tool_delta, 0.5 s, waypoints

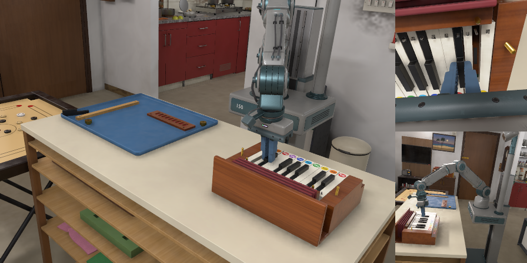R 215 454 906, 10 99 11, -73 0 68, 10. Base. Camera 551, 2 39 92, 100 -4 0

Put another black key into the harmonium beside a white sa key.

R500500500500500500515 B500500500
